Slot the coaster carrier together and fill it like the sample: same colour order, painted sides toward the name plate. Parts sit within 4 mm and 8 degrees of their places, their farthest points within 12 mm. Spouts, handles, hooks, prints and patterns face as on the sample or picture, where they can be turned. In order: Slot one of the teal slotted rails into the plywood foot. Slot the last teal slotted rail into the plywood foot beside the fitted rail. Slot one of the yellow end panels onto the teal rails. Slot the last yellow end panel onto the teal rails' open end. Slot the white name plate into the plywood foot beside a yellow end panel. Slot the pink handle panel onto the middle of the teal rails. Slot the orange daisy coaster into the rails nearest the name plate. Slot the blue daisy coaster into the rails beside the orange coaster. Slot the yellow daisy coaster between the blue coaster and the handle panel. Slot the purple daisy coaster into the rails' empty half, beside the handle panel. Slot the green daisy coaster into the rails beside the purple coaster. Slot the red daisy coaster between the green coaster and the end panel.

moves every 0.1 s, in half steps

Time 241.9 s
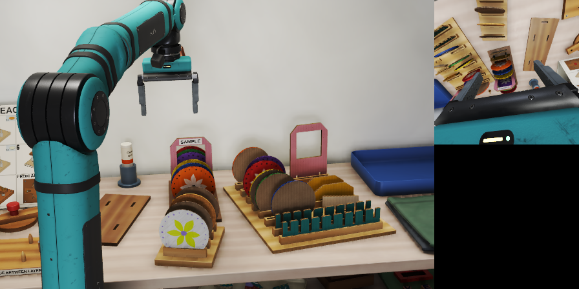C518 R468606624500600500400500493110

R498498498
E506510
E521534
E539564
E550583
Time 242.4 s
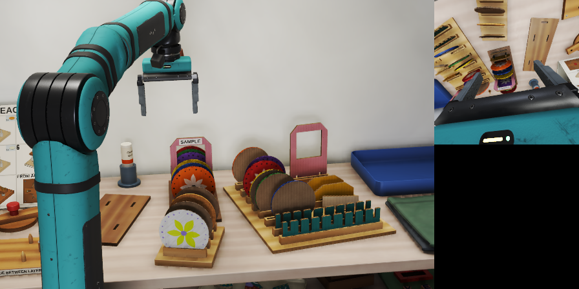C518 R467606624500600500400500493110

E549581
E535557
hold
hold
hold
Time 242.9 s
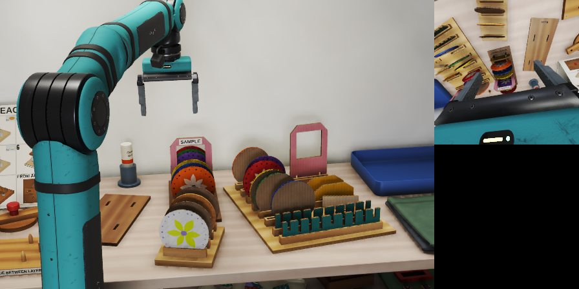C518 R467606624500600500400500493110

hold
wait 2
R517506493500508500460
R539518487500516500460
R571534478500530500460
R597548473500540500460
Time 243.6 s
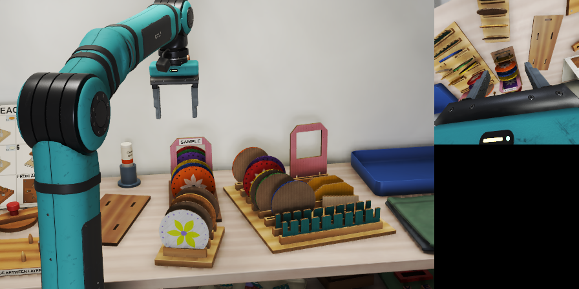C518 R472608623500600500400500499074

R613556470500548500460
R618560467500550498475
R618560468502550498500
R617560466501550498500
R617560467499550498500
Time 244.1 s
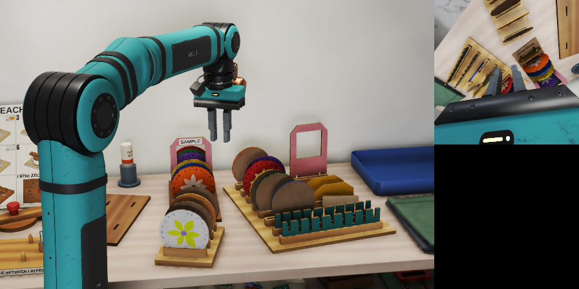C518 R500622616499600500408499539022

R618560467499550498500
R619560469499550498500
R618558466501550497500
R618560467500550497500
R617558467500548497500
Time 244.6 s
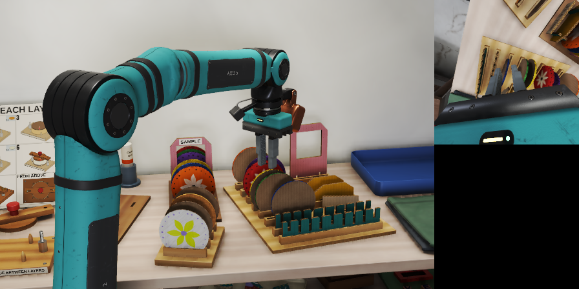C518 R527637609500600500430500572022

R617562469500548500500
R615564468500548500500
R613568470500548497500
R606568471499546497500
R586558476499536497500
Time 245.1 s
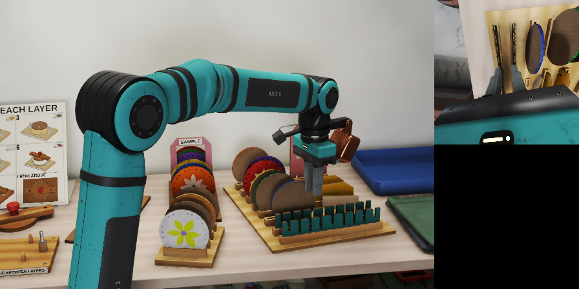C518 R553652602500600500461500592022

R562542481501526498500
R534520489501514498500
hold
hold
hold
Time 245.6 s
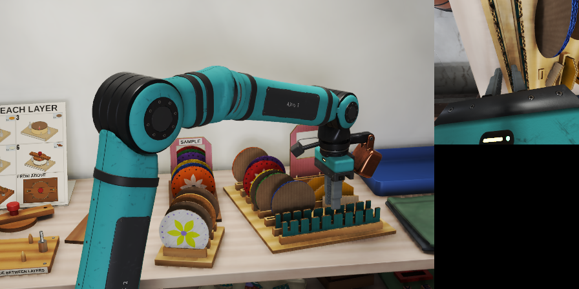C518 R561658600500600500473500596022

hold
hold
R497496497
R497494497
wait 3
R499510498
R499526498
